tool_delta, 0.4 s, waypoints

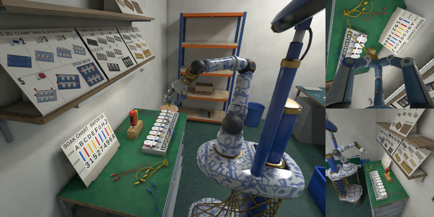R 24 387 893, -60 79 12, -76 -61 21, 1, tips 0 -9 130, 8 2 134, -8 1 134. Base. Camera 837, 0 43 90, 100 0 0

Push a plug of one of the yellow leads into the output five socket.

R480478511506498494499t500503498i487496491m513496491 B500500500
